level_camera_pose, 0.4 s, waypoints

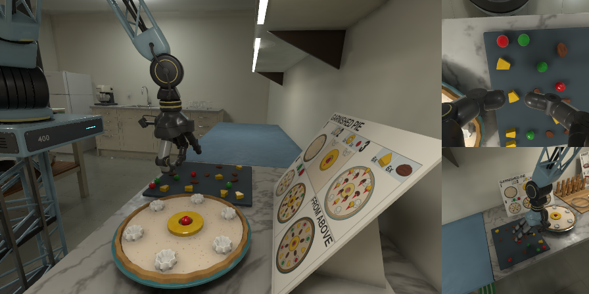R -133 222 578, 2 100 9, 24 -9 97, 25, tips 0 -26 158, 30 124 157, 0 23 160, -30 124 157. Camera 305, 1 25 97, 100 -3 0
R467555395502600509524491597025t500500500i500500500m500500500r500500500

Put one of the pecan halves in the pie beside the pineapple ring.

R459563419501599510517490598025
